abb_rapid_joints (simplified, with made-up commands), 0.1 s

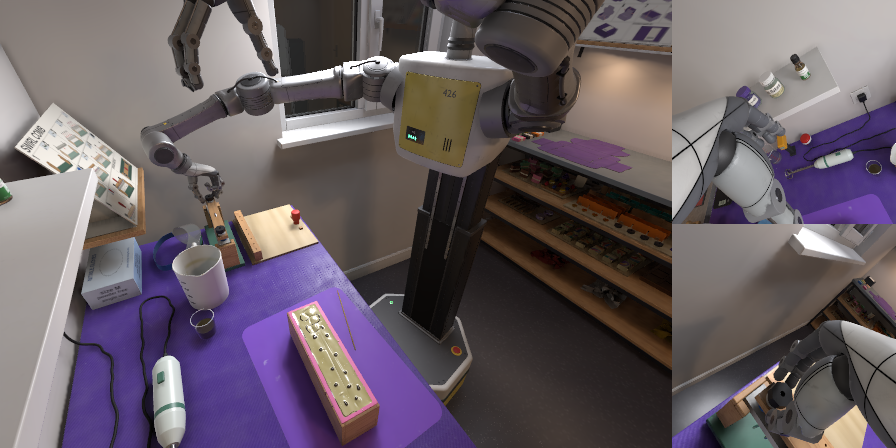R joints 69 59 -85 40 -85 108 -17, 600 -527 146, 1 1 -100, -99 -16 -1, 33, tips 15 26 134, 25 75 135, 7 75 135, -11 44 71. L joints 110 39 -63 89 79 -97 73, 675 -6 606, 0 0 -100, -100 0 0, 104, tips 9 10 133, 25 -112 135, 6 -113 135, -11 -113 131. Torso joints 887. Base. Camera 893 461 687, -54 -61 -58, -74 67 -1
T_ROB_R: MoveAbsJ [68.8,58.7,-84.7,39.9,-85.5,108.4,-16.6], v10, fine, tool0;
T_ROB_R: g_MoveTo 33.1;
T_ROB_R: Set_thumb [14.6,26.1,133.9];
T_ROB_R: Set_index [25.4,75.5,135.4];
T_ROB_R: Set_middle [7.2,75.2,135.2];
T_ROB_R: Set_ring [-10.9,43.7,71.3];
T_ROB_L: MoveAbsJ [110.5,38.7,-63.1,89.2,78.7,-97.1,72.8], v10, fine, tool0;
T_ROB_L: g_MoveTo 103.7;
T_ROB_L: Set_thumb [8.8,9.9,133.1];
T_ROB_L: Set_index [24.9,-112.5,134.8];
T_ROB_L: Set_middle [6.5,-112.6,135.3];
T_ROB_L: Set_ring [-11.3,-113.2,131.3];
Set_torso [886.9];
Set_base [0.0,0.0,0.0];

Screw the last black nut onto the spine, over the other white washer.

T_ROB_R: MoveAbsJ [71.7,63.0,-88.7,55.8,-95.3,102.2,-31.2], v800, fine, tool0;
T_ROB_R: Set_thumb [14.8,26.5,133.9];
T_ROB_R: Set_index [25.4,75.4,135.4];
T_ROB_R: Set_ring [-10.9,43.7,71.4];
Set_base [0.1,0.0,0.0];
